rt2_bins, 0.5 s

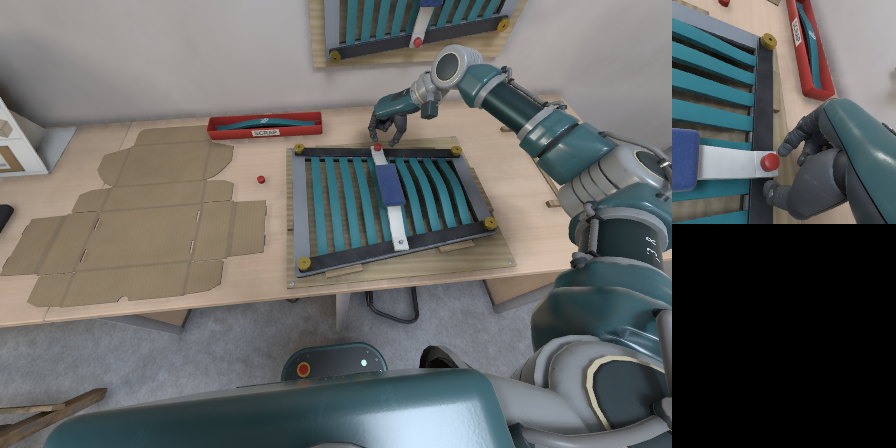R 619 -184 70, 0 0 -100, 49 87 0, 16, tips 15 25 124, 15 68 125, 6 44 74, -10 40 66, -22 40 59. Base. Head -6 60. Camera 120 -10 533, 49 -5 -87, -10 -100 0

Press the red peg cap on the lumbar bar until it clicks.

0 124 123 121 128 128 128 213 128 128 128 128 128 128 128 128 128 128 128 128 128 128 128 128 128 128 128 128
